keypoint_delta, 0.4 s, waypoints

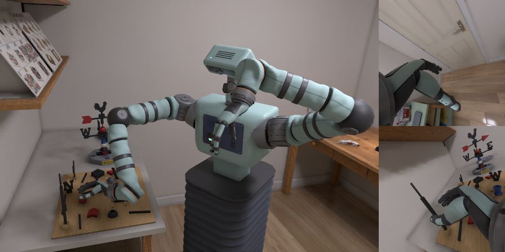R -382 631 948, -91 27 -33, -34 0 94, 35, tips 13 16 105, 18 64 106, 4 65 105. L 104 305 711, 0 100 0, 61 0 79, 81, tips 13 10 103, 18 -89 104, 3 -90 105. Base. Camera 807, 1 34 94, 100 -4 0

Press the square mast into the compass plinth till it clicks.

R469558514487479516497479497t500509498i500491499m500495499 L500500500 B500500500
